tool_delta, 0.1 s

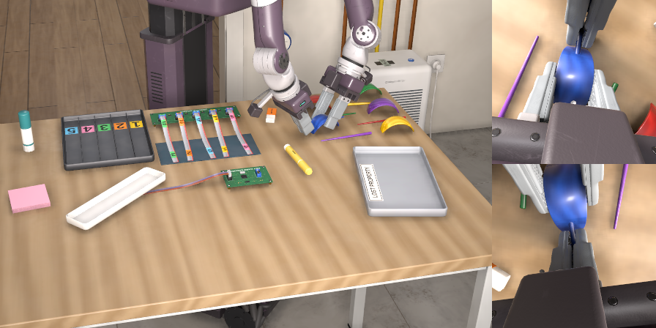R 147 858 1646, 40 88 27, 56 0 -83, 6. L 194 854 1677, -42 86 -28, -55 0 84, 39. Camera 879, 0 50 86, 100 -1 0

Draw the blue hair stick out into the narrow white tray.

R485500492500499500499 L499500499500500500490
